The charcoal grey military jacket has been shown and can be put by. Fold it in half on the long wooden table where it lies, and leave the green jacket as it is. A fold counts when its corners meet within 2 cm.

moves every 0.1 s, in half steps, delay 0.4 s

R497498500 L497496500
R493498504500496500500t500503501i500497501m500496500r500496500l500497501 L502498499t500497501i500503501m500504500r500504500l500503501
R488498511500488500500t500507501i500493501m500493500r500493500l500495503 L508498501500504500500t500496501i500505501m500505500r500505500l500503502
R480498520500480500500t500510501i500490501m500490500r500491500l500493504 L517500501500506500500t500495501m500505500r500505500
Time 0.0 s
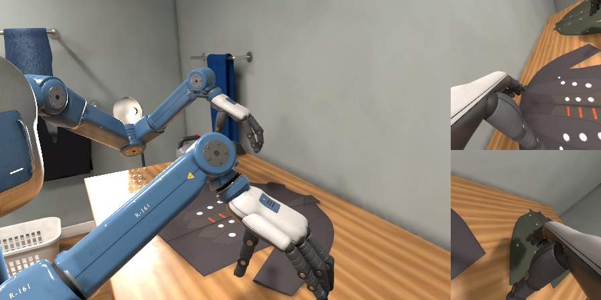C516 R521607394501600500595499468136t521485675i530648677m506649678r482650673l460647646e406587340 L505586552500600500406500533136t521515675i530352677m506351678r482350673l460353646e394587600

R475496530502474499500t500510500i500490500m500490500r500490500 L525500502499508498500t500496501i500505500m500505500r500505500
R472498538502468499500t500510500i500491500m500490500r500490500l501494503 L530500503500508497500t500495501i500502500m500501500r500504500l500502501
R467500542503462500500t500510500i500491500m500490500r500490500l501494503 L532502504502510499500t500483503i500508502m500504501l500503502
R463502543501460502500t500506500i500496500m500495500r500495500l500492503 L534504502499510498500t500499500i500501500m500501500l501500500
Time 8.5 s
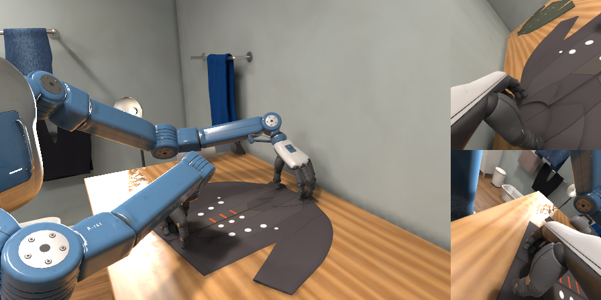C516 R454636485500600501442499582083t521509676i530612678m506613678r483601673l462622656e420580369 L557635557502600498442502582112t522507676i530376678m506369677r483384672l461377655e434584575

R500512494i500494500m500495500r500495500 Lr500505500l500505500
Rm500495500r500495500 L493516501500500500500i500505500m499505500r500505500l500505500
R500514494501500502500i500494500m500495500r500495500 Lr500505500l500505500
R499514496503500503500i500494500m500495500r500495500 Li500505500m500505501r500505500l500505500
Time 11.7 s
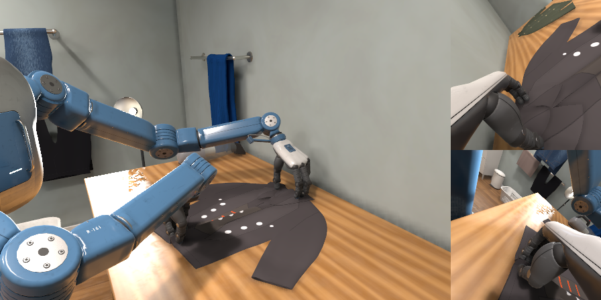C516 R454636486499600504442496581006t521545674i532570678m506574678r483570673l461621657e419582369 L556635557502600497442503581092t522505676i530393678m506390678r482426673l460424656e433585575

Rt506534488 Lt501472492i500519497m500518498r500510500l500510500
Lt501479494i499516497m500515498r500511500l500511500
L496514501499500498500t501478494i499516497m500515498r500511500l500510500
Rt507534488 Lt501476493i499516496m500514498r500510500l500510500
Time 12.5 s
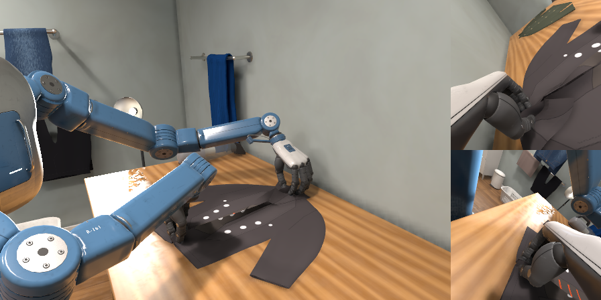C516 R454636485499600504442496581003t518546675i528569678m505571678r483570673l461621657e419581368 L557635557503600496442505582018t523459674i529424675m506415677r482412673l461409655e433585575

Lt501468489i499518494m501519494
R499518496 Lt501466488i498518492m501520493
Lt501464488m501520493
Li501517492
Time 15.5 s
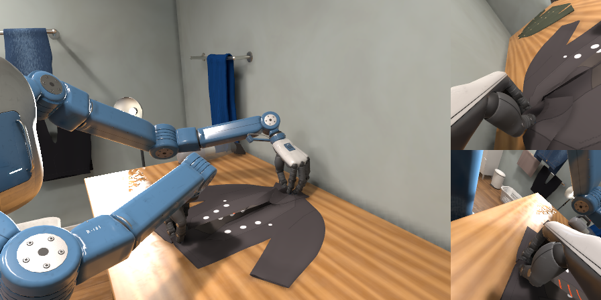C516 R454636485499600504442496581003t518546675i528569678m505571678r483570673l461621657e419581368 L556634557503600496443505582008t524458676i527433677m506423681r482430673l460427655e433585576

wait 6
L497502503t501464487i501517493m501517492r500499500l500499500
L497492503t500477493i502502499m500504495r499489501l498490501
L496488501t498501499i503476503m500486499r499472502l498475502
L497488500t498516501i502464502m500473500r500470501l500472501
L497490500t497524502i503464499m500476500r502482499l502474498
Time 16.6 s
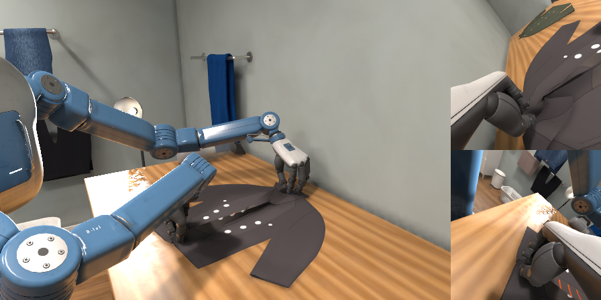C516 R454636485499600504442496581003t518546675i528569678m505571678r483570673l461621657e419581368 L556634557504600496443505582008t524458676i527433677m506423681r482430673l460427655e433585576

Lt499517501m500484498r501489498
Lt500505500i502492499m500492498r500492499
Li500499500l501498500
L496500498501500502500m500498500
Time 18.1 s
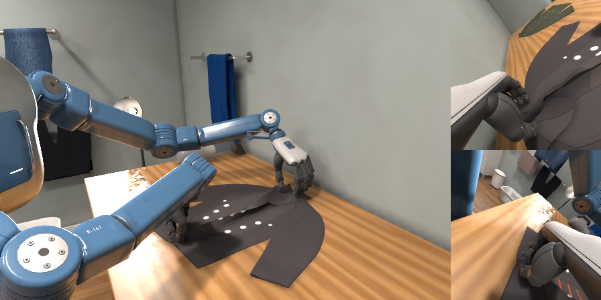C516 R454636485499600504442496581003t518546675i528569678m505571678r483570673l461621657e419581368 L556632557502600498442503582062t521476677i530392678m506392678r482391673l461389655e433584577

hold
hold
hold
L499498498
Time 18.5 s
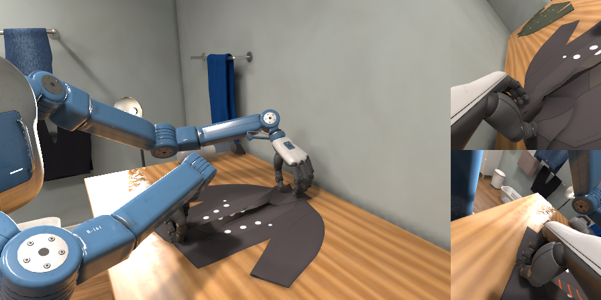C516 R454636485499600504442496581003t518546675i528569678m505571678r483570673l461621657e419581368 L555633557502600498442502582062t521476677i530392678m506392678r482391673l461389655e432584577

hold
hold
L497498497
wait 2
L500504497
L499512496
L499520496
L497526497
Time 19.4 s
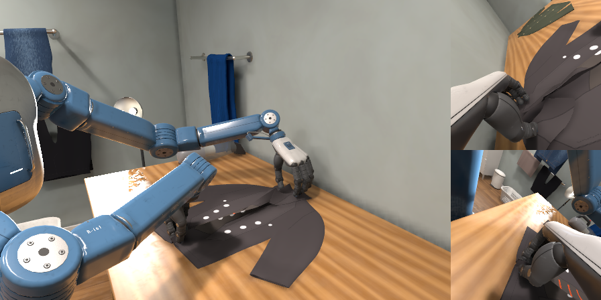C516 R454636485499600504442496581003t518546675i528569678m505571678r483570673l461621657e419581368 L555633557502600498442502582062t521476677i530392678m506392678r482391673l461389655e432584577

L497524497
Lt500499500
L499518498m500499501
L499516498
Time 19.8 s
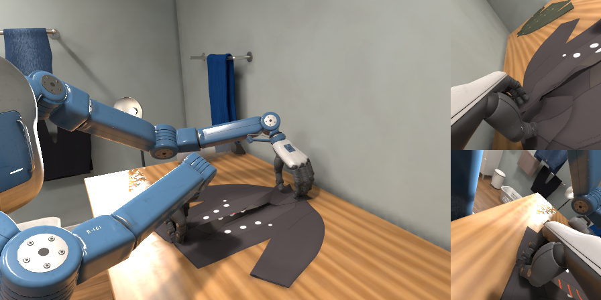C516 R454636485499600504442496581003t518546675i528569678m505571678r483570673l461621657e419581368 L556635557502600498442502582062t521476677i530392678m506392677r482391673l461389655e433585576

hold
L496514498
hold
L497512497
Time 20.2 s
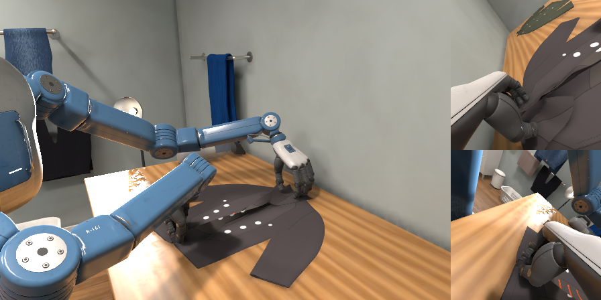C516 R454636485499600504442496581003t518546675i528569678m505571678r483570673l461621657e419581368 L556635557501600499442502582062t521476676i530392678m506392677r482391673l461389655e433585575

Lm499498501
Lt500498501
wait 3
L499514498500500500500t500496500i500503500m500503500r500504500l500503500
L499516498501500502500t500494499i500505500m500505500r500506500l500504500
L497516497503500503500m500505500r500506500l500504500
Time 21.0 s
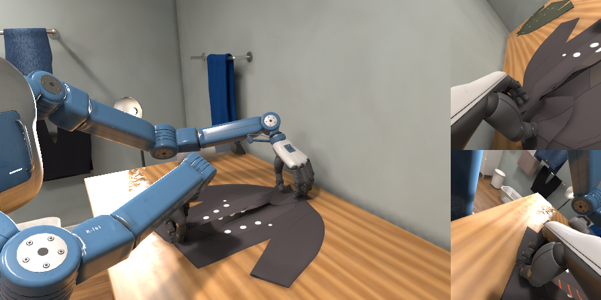C516 R454636485499600504442496581003t518546675i528569678m505571678r483570673l461621657e419581368 L556635557501600499442502582062t521475677i530392678m505392678r482391673l461389655e433585576

Lt500499500i500505500m500505500r500506500l500505500
L496514498500500500500i500505500m500505500r500506500l500505500
Lt500499500i500505500r500506500l500505500
Li500505500m500505500r500506500l500505500
L496516501498500501500i500506500m500505500r500506500l500505500
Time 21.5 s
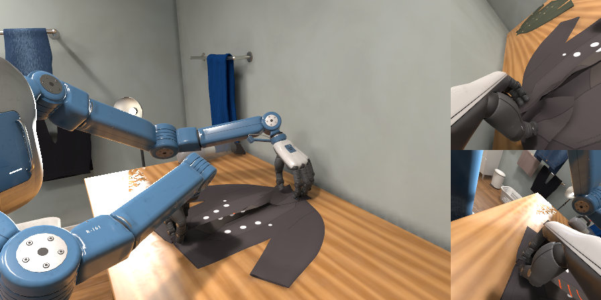C516 R454636485499600504442496581003t518546675i528569678m505571678r483570673l461621657e419581368 L556635557500600500442500582058t521474677i530395678m505395678r482397673l461392655e434584575

Li500506500m500505500r500506500l500505500
Li500507500m500499500r500506500l500505500
L494516500500500500500i500508499m500499500r500506500l500505500
Lt500491499i500506498m500502499r500497500l500501500
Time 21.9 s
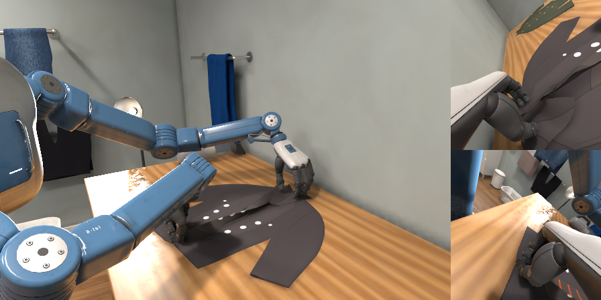C516 R454636485499600504442496581003t518546675i528569678m505571678r483570673l461621657e419581368 L556635556501600500442500582056t521476677i530398678m505399678r482405673l461399655e434584575

Lt501476496i500512497m500507499
L496514501499500498500t503463492i499518495m500510498r500496500
Lt504460489i499520494m500511497r500499500l500501500
L497514500t503471491i499518495m500512497r500503500l500504500
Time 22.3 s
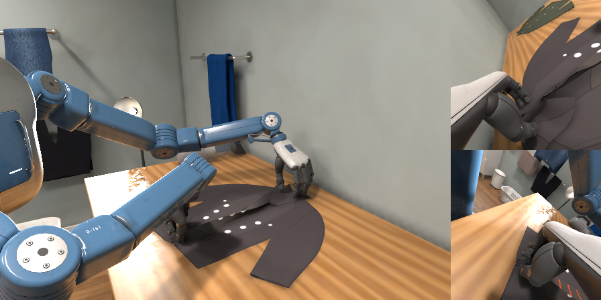C516 R454636485499600504442496581003t518546675i528569678m505571678r483570673l461621657e419581368 L556635556501600499442501582053t521476677i530402679m506400678r482412673l461406655e434585575

Lt502476492i500514496m501513497r500504500l500505500
L497514500t501476492i500514496m501512497r500505500l500504500
Lt501474491i500515496m501512498r500506500l500504500
Lt501473490i500516495m500512497l500504500
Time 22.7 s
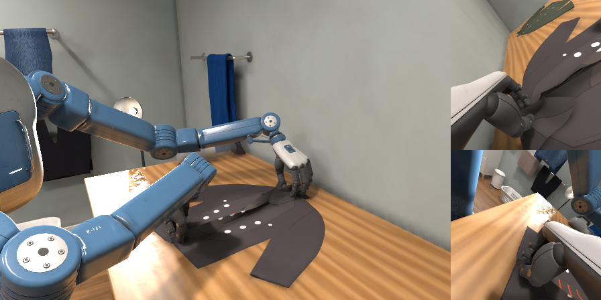C516 R454636485499600504442496581003t518546675i528569678m505571678r483570673l461621657e419581368 L556635557502600499442502582023t523454673i529414675m505404677r482409673l461405655e433585576

Lt501472490i499517495m500513497r500506499l500504500
Lt501471489i499517494m500513496r500506499l501504500
Li499517494m500513496r500506499
L496518501t501470489i500517494m501514496r500505499l500502500
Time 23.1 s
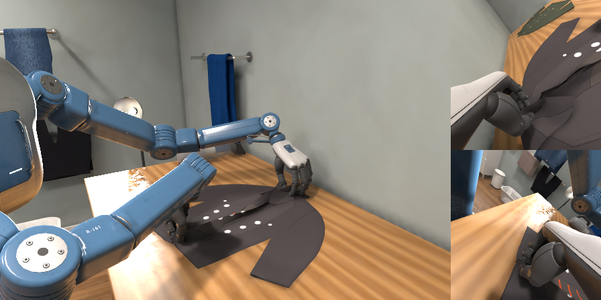C516 R454636485499600504442496581003t518546675i528569678m505571678r483570673l461621657e419581368 L556635557503600498442503582018t524453674i529417676m506409677r482412673l460411655e433585576

Lr501507497
Lt500469489i499518494r501507497l500502500
Lt500468488m500514495
R500514494 L494514500i499519493m500515495l500502500
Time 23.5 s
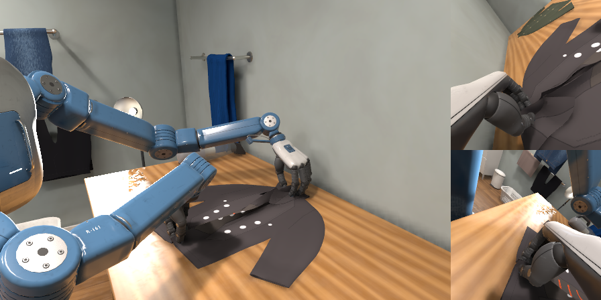C516 R454636485499600504442496581003t518546675i528569678m505571678r483570673l461621657e419581368 L556635556503600498443503582017t525453674i529419677m505411678r482416674l461416655e433585576

R499504493e506488498 L493502498t500467488i499519493l500502500
R499490493499502498500e512470487 L493484495503500503500m501515495
R498472491e518454481 L492464494503502500500t500467487i498520492m501516494l500502500
R496454490500502497500t507534487e523440477 L491444487t500468487i499521492r500501500l500502500
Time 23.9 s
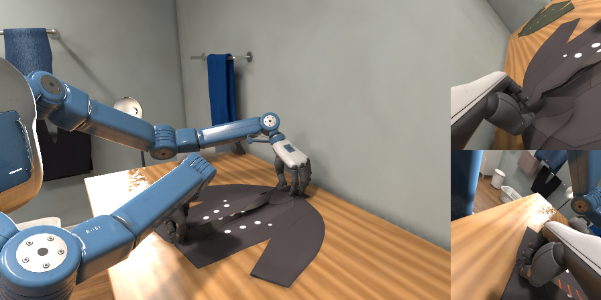C516 R454636485499600504442496581003t518546675i528569678m505571678r483570673l461621657e419581368 L556635556503600498442504582016t526453675i529420677m506412678r482421671l461419655e432585576

R497440484500502497500e520440474 L490428479502502499500t500470488i499522492m500513495l500502500
R497432479503502497500e510456472 L492414473503502497500t501471488m500510496l500502500
R498426473504502499500e503470470 L494404463502502496500i499523491m500510497r500501500
R499424466503502497500e502468466 L496400456502502496500t501470488i499524491l500502500
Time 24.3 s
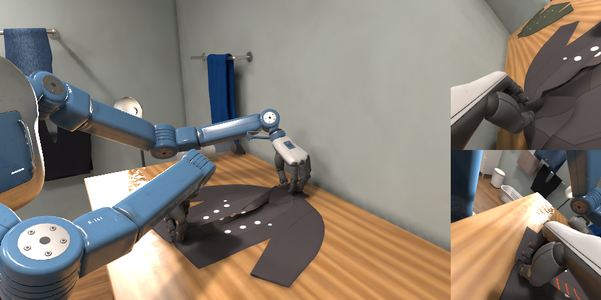C516 R454633484500600503443498582003t518546675i528570678m505572679r483570673l461621657e421576366 L556630556503600499443503582007t525447674i529419678m506418677r483423671l461421655e432584577

R501424462503502497500e501468465 L500400452t501469487m501510496l500502500
R501424459503504497500e500468463 L503402449502502499500t501468487i498525491m501510496r500501500l500502500
R500428455502504499500 L507404444502502496500i498526490m501511495l501502500
R500430452502502499500 L505408439502504496500t501467486
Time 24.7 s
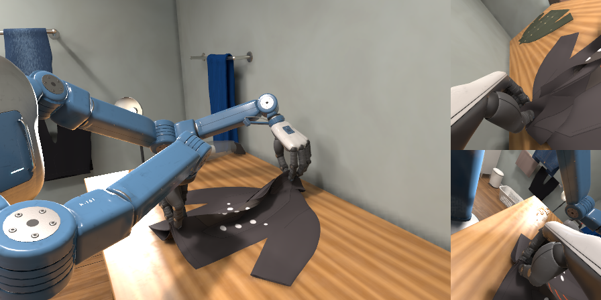C516 R454619480502600505444498583003t518546675i528570678m505572679r483570673l461621657e424565358 L555613549506600501444503583004t525446674i530420679m506422677r483424671l461423655e432581580

R501430449503502497500 L507408438502504496500t501466485i498526489m500512495r500501500l500502500
R502432448503504497500 L506412437
R502436445500504497500e490468458 L507414432500502497500
R501436443500504497500e491466463 L508416430500504494500i502527489r500501500
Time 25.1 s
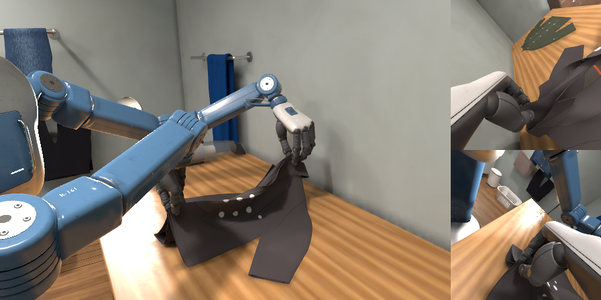C516 R455603471505600507445497584003t517546675i528570678m505572679r483570673l461621657e423558349 L556594538508600502446503584003t524447675i528420679m506423677r483425671l461426655e437576578

R501436443e488470462 L508418430502504496500
R500438442500504500500e485484465 L506418425502504496500
R503440439502504499500e484492466 L506420425502504496500t503465486i505527490r500501500
R501442438502504499500 L507424422499504496500
